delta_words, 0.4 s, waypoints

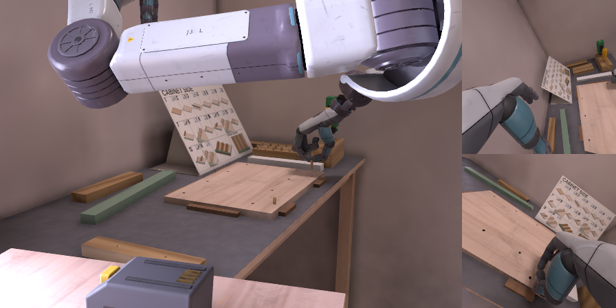R 243 347 1488, 0 100 0, -89 0 45, 0, tips 24 46 133, 27 68 135, 9 54 81. L -202 -54 1300, 0 100 0, 10 0 -100, 119, tips 21 14 152, 30 -130 154, 6 -130 154. Base. Camera 1259, 0 21 98, 100 0 0

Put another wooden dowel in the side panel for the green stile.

R down 20 open 1t501503498i500497499m500500501 L right 0t500500500i500500500m500500500 B500500500
